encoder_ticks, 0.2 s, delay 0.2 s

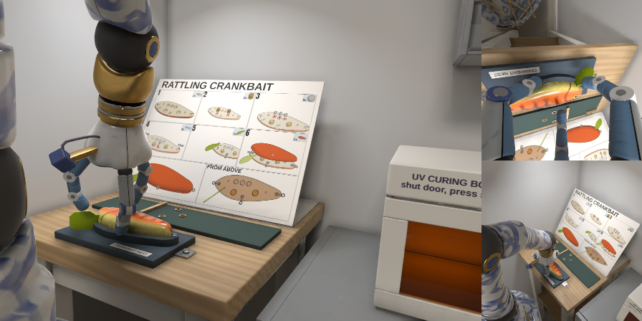R joints -25 -14 -50 144 8 30 -49, 352 -88 55, 33 11 -94, 89 29 35, 72, tips 0 -44 147, 38 22 147, -38 22 147. Torso joints 449. Camera -202 -135 229, 95 -26 -18, -26 -97 4
1758,1893,1481,3690,2134,2385,1487,72,0,-44,147,38,22,147,-38,22,147,449

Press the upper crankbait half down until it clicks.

1750,1902,1482,3691,2144,2378,1489,72,0,-45,146,39,22,147,-38,22,147,449
